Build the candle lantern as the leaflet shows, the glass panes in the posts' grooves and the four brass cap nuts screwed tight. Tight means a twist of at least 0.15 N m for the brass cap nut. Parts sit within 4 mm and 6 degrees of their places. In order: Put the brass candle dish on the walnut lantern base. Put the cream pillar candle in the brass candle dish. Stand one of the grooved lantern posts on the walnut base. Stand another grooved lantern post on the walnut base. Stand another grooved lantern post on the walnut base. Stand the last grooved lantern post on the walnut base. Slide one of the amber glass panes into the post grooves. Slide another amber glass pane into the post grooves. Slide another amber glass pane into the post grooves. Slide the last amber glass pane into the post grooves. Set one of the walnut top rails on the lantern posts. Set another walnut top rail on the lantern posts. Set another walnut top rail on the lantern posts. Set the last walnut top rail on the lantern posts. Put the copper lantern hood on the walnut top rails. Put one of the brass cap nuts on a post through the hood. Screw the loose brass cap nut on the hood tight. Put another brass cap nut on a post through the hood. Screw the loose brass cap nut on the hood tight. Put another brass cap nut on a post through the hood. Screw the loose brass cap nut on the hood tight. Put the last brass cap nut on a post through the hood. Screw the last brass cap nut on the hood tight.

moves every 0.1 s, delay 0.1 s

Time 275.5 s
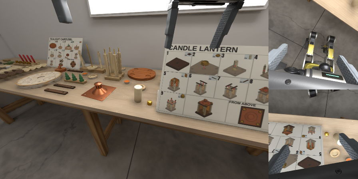C532 R536510314500600500400500495110e590488279 L458498294500600500600500505110e408477256 E497532

hold
R500499500 L500499500
R500495500e500495500 L500495500e500495500
R500490500e500490500 L500490500e500490500
R500486500e501486500 L500486500e499485500
R500483500e501482500 L500483500e499482500
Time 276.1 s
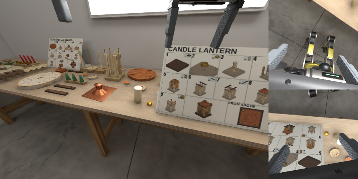C532 R536509314500600500400500495110e589487279 L458498294500600500600500505110e408476256 E497532

R500479500e500479500 L500479500e500479500
R500474500e498477500 L500474500e502478500
R500473500e497477500 L500473500e503478500
R500477500e499478500 L500477500e501479500
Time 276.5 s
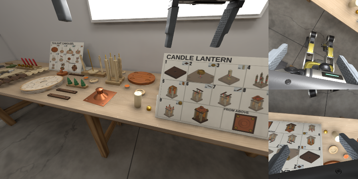C532 R536508314500600500400500495110e589486279 L458497294500600500600500505110e409476256 E497532

R500480500e500479500 L500480500e500479500
R500480500e500479500 L500480500e500479500
R500479500e500479500 L500479500e500479500
R500478500e500479500 L500479500e500479500
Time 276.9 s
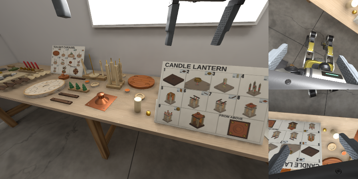C532 R536508314500600500400500495110e589486279 L458496294500600500600500505110e409476256 E497532

R500480500e500479500 L500480500e500479500
R500480500e500479500 L500479500e500479500
R500480500e500479500 L500480500e499479500
R500478500e500479500 L500479500e500479500
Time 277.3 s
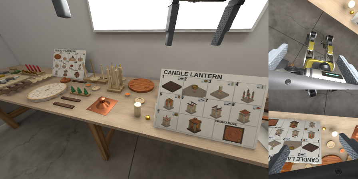C532 R536508314500600500400500495110e589486279 L458496294500600500600500505110e409476256 E497532

R500480500e500480500 L500480500e500480500
R500479500e500480500 L500479500e501479500
R500480500e500480500 L500480500e500480500
R500480500e500480500 L500480500e500480500
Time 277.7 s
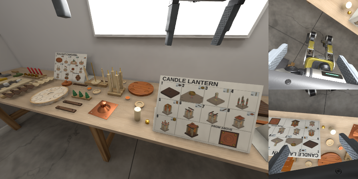C532 R536508314500600500400500495110e589486279 L458496294500600500600500505110e409476256 E497532

R500480500e500480500 L500480500e500480500
R500480500e500480500 L500480500e500480500
R500481500e500480500 L500480500e500480500
R500481500e500480500 L500480500e500480500
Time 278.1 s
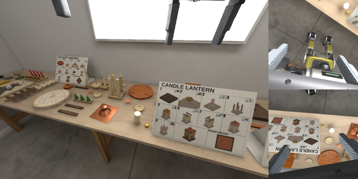C532 R536508314500600500400500495110e589486279 L458496294500600500600500505110e409476256 E497532

R500480500e500480500 L500480500e499480500
R500480500e500480500 L500481500e499480500
R500480500e500480500 L500480500e499480500
R500481500e501480500 L500481500e499480500
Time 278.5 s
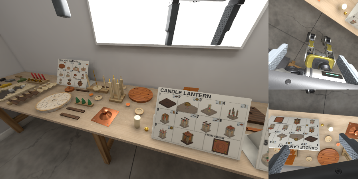C532 R536508314500600500400500495110e589486279 L458497294500600500600500505110e409476256 E497532

R500484500e502481500 L500485500e497481500
R500489500e503486500 L500490500e497485500
R500495500e501493500 L500494500e499492500
hold
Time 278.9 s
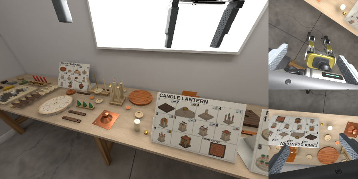C532 R536510314500600500400500495110e590488279 L459499294500600500600500505110e408477256 E497532

hold
hold
R500499500 L500499500
hold
hold
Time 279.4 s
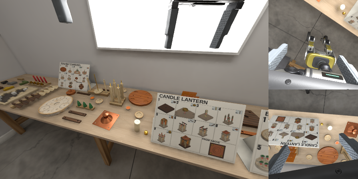C532 R536510314500600500400500495110e590488279 L458498294500600500600500505110e408477256 E497532

R499499500
R497499498499499501500
R495499497498499502500
R493499496498499503500
R491499494498498504500e500505506
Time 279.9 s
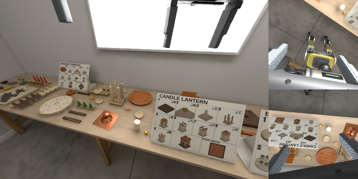C532 R534509312497600498400497494110e589488280 L458498294500600500600500505110e408477256 E497532

R489499492497497505500e500507508
R488498491496497506500e499506507
R487497489495497507500e498506507
R486495487494496508500e498508509
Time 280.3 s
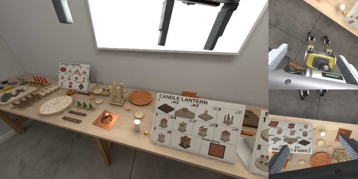C532 R529508309489599492401488490110e589491283 L458498294500600500600500505110e408477256 E497532

R485494486493495509500e497509510
R485493485492495509500e497510510
R486492483491495510500e497511511
R487489481491495511500e498512511
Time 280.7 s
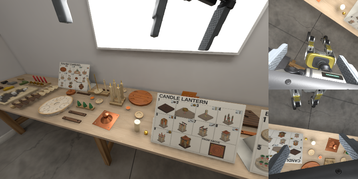C532 R522505302477595480405473485110e588495287 L458498294500600500600500505110e408477256 E497532

R489487479490494511500e498514512
R492485478489493512500e498515512
R495483478488493512500e498517512
R499481478487493513500e497518512
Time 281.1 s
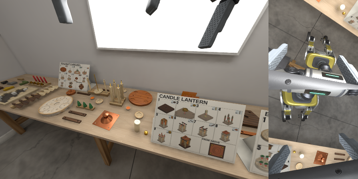C532 R519499292463585463413455482110e587502292 L458498294500600500600500505110e408477256 E497532

R503479478486492513500e497520512
R509477479485491513500e497521512
R514476480484490514500e498522512
R521475482484490514500e498524511
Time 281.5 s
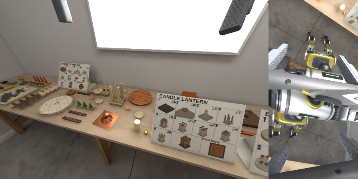C532 R522489283454566440426434484110e586511297 L458498294500600500600500505110e408477256 E497532

R528475484484490514500e498526510
R534476487484489514500e498527509
R540478490484488515500e497528509
R548482493485488515500e498531507
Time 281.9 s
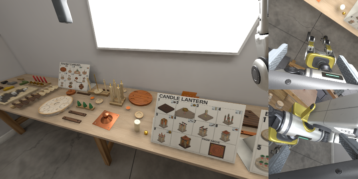C532 R536479277454539421445417491110e585523301 L458498294500600500600500505110e408477256 E497532

R555486496485487515500e499532505
R561491499486487515500e500532503
R565498502487487515500e499533503
R570506503488487515500e497535501
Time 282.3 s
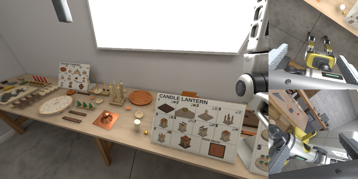C532 R562475277464512408466406501110e585536303 L458498294500600500600500505110e408477256 E497532

R573513503489486515500e498534499
R576521499491485513500e496533498
R577530492495484508500e495531497
R577537484500482500500e494526497
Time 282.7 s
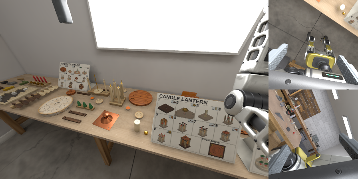C532 R595484276483494402483402509110e584551302 L458498294500600500600500505110e408477255 E497532

R571540478505480491500e492519499
R559540476511481484500e490512501
R548539477515484479500e490507502
R541538479519487475500e489503503
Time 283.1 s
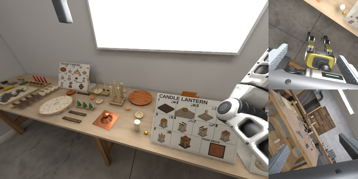C532 R621501266508507401463408490110e581557301 L458498294500600500600500505110e408477256 E497532

R535538481522490473500e489500504
R530538484524493473500e490499504
R527538487525496473500e488497505
R525538490527500473500e488495505
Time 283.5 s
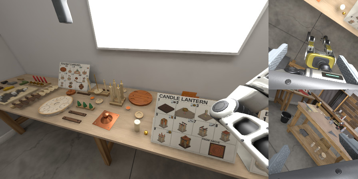C532 R635518259526532409434437459110e577557303 L458498294500600500600500505110e408477256 E497532

R522539493529503474500e489493505
R520541495530506476500e490492505
R519544497531509479500e490487506
R518549500533511486500e489476508
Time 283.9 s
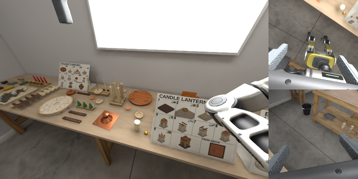C532 R645536257535558427415486448110e573553305 L458498294500600500600500505110e408477256 E497532

R515548505530509497500e492465508
R509541510521502509500e498458505
R505530514513494516500e500457502
R503522517509488519500e503457499
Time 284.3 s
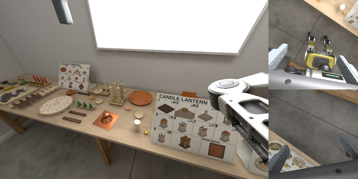C532 R649554260526582448413496450110e571537307 L458499294500600500600500505110e408478256 E497532

R502517519508485519500e504458496
R501513521507483518500e503460494
R500510523507481516500e503463492
R499507525507480514500e503466491
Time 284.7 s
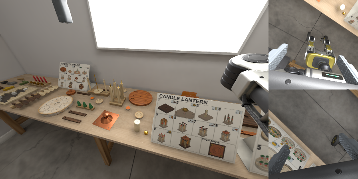C532 R650560269513592463432481429110e573520305 L458498294500600500600500505110e408477256 E497532

R499505526508481512500e503469490
R499502527508482511500e503469488
R498500527508482509500e503471487
R498498526508482508500e502474487
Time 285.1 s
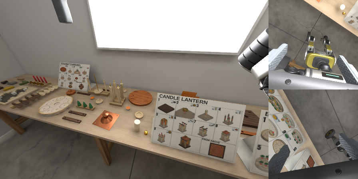C532 R649562281506597476458481411110e574507300 L458498294500600500600500505110e408477256 E497532

R497496525508483506500e503477488
R498494523507485505500e502479488
R497493522507486504500e502482488
R497493520507487503500e502484488
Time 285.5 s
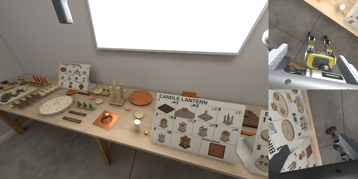C532 R648559291502599488481488402110e575498295 L458498294500600500600500505110e408477256 E497532

R497493519506488502500e501485489
R498493516505490502500e502487490
R498493514505491501500e502490492
R498494511504493501500e501492493
